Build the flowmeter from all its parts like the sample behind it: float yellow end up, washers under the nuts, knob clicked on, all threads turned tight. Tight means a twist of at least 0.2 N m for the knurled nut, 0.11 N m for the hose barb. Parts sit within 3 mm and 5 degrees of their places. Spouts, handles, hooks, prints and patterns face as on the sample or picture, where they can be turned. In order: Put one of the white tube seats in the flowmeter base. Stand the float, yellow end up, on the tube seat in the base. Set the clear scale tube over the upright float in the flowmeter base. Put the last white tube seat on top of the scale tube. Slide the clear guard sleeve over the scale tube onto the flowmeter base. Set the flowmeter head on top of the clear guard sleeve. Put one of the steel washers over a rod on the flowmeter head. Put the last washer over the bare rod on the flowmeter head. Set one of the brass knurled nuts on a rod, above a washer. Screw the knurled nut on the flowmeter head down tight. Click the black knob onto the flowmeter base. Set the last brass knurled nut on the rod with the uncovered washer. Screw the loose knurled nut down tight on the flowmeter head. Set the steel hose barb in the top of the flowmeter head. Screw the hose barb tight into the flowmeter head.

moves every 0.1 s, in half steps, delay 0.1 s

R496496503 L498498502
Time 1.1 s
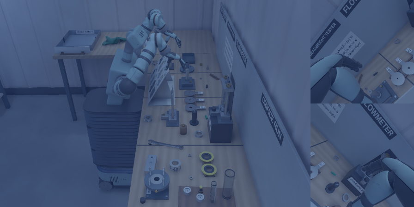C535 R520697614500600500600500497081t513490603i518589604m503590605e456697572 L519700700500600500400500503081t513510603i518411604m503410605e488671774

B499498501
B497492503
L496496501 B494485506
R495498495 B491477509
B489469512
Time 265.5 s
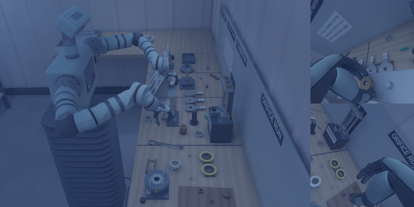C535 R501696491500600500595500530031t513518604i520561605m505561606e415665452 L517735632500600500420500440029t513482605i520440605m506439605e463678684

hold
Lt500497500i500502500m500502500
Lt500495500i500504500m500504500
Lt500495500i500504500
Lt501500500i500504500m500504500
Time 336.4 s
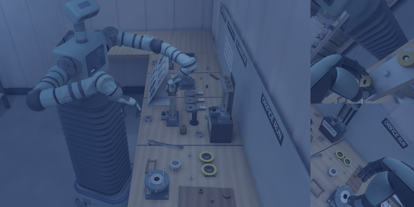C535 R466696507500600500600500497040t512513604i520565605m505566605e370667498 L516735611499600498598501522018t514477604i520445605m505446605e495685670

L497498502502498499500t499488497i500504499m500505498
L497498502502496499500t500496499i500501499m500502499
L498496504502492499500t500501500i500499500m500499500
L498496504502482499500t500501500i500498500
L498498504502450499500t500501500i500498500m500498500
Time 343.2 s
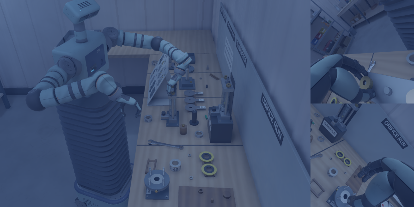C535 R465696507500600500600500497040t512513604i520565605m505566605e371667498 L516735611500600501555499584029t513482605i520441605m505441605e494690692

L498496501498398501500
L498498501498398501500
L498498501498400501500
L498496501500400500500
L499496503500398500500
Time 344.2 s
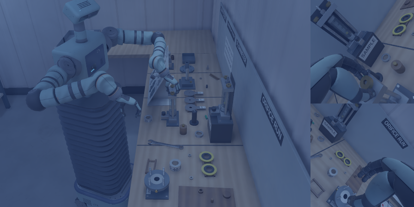C535 R465696507500600500600500496040t512513604i520565605m505566605e371667498 L516735611499600499402499521028t513481605i520440605m505440605e496683692

L499496503502442499500
L499496503503480501500
hold
hold
hold
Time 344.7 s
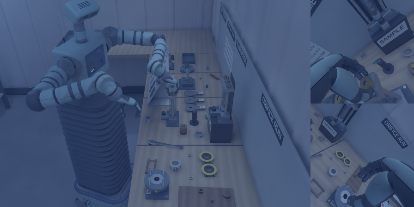C535 R465696507500600500600500496040t512513604i520565605m505566605e371667498 L516734611500600499403500476028t513481605i520440605m505440605e496680680

hold
Lt500495500i500505500m500505500
hold
L498498504t500495500i500506500m500505500
Lt500500499i500506500
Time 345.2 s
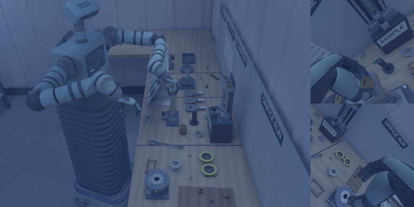C535 R465696507500600500600500496040t512513604i520565605m505566605e371667498 L516735611500600500403500476023t513479605i520443605m505443605e496680680

Lt500499500i499501500m500501500
Lt500492498i499503499m500504498
Lt501485497i498505498m500506498
Lt501487497
L499498503500524500500i499506498
L499498503500564500500i499507498m499506498
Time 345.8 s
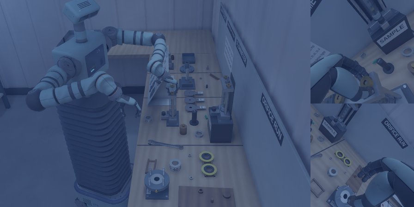C535 R465696507500600500600500497040t512513604i520565605m505566605e371667498 L516735611500600500402500479019t513477605i520445605m506445605e496680680

L498498504498592501500t500488496
L498498504497602499500t500486496i499507498m500507497e488516583
L499498503499606498500t500485495i499508498m500508497
L499498503499606498500t500484495i499509497
L499498503498604501500
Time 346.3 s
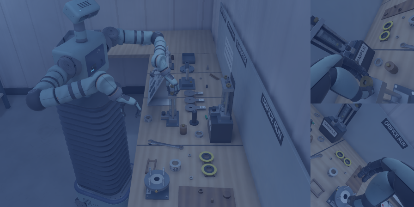C535 R465696507500600500600500497040t512513604i520565605m505566605e371667498 L515735611500600501422499563018t513476604i520445605m505445605e494684698

L499498503498604501500
L499498503498604501500
L499498503498602501500
L498498501498602501500
L498496501498604501500
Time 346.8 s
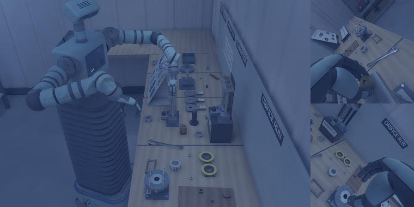C535 R465696507500600500600500496040t512513604i520565605m505566605e371667498 L516735611500600501509499600018t513476604i520445605m505445605e493685703

L498496501498604501500
L498498501498604501500
L497498502500604500500
L496496500502606499500
L496496500502582499500
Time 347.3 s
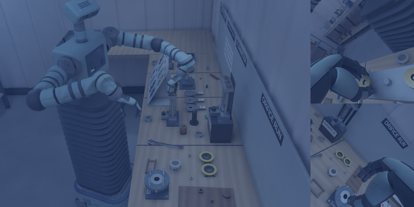C535 R466696507500600500600500496040t512513604i520565605m505566605e371667498 L516735611500600499588501547018t513476604i520446605m505445605e495688681

L497496502500538500500
hold
hold
hold
L497496502502498499500t500492498i499504499m500504499
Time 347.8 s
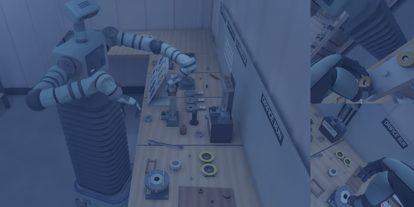C535 R465696507500600500600500496040t512513604i520565605m505566605e370667498 L516735611499600499598501522018t513477604i520446605m505446605e494686670

L497496502502496499500t501500500i500499500m500501500
L497496502500492500500t500501500m500499500
L498498504500482500500t500501500i500498500m500498500
L498498504500448500500t500501500i500498500m500497500
L498498504500416500500t500502500i500497500m500497500
